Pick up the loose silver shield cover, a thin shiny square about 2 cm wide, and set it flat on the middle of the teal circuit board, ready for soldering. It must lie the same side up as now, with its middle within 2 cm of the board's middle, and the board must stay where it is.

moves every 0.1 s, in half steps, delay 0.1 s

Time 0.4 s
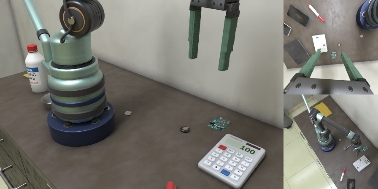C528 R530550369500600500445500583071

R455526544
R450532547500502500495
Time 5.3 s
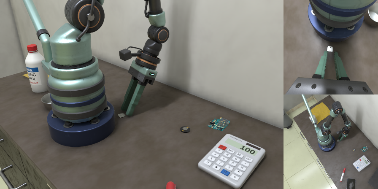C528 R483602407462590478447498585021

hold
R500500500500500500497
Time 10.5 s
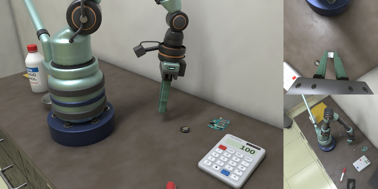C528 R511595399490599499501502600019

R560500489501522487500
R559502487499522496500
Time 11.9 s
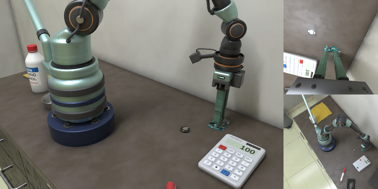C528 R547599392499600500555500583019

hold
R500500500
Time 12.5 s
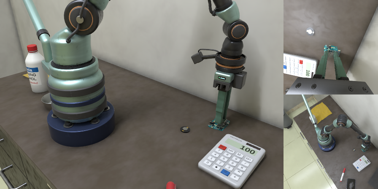C528 R548599392500600500559500581019

R497514502
R498510501
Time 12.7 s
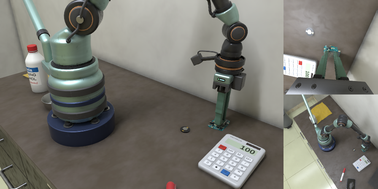C528 R548601392499600500559500581019

R498508501
R498508501
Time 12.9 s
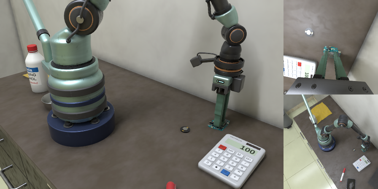C528 R548602392500600500559500581019

hold
hold
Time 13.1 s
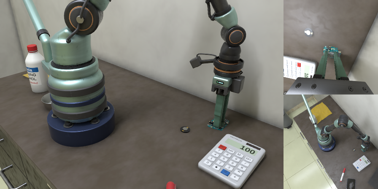C528 R548603392500600500559500581019

R500500500
R500498500500500500505
hold
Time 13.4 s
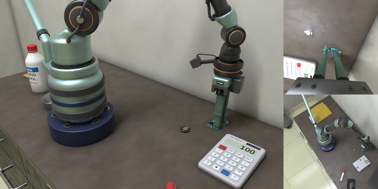C528 R548603392500600500559500581019

hold
hold
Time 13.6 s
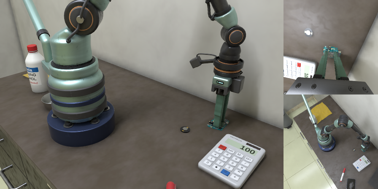C528 R548602392500600500559500581019

R500498500
R500490500
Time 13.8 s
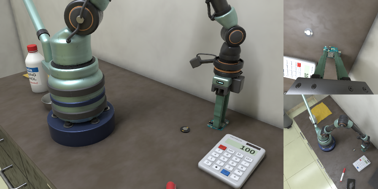C528 R548602392500600500559500581024

R500478500
R500456500
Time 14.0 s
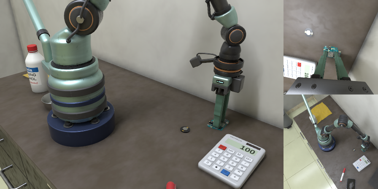C528 R548602392500600500559500581024

R500436500500500500531
R500426500
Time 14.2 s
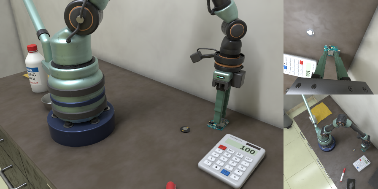C528 R548599392500600500559500581024

R499426498500500500540
R499442498500500500540
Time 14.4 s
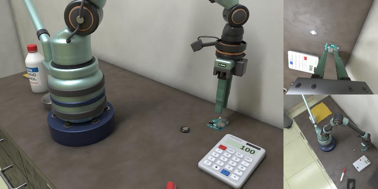C528 R548589392500600500559500581030

R500464500500500500519
R500482500
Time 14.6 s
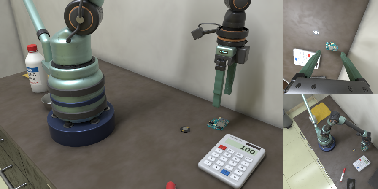C528 R548583392500600500559500581070

hold
R500500500
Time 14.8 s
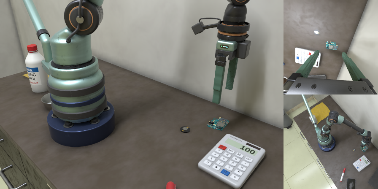C528 R548580392500600500559500581080

hold
hold
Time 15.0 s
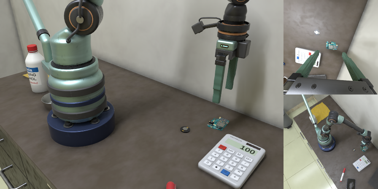C528 R548580392500600500559500581080

hold
hold
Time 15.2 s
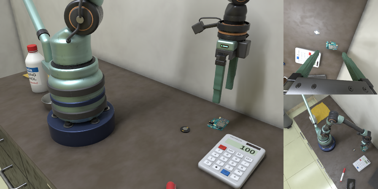C528 R548580392500600500559500581080

hold
hold
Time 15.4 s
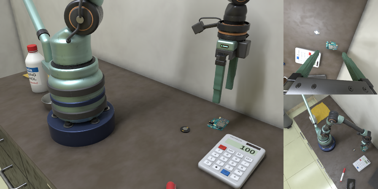C528 R548580392500600500559500581080

hold
hold
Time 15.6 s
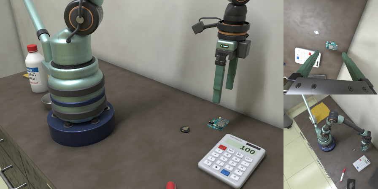C528 R548580392500600500559500581080

done
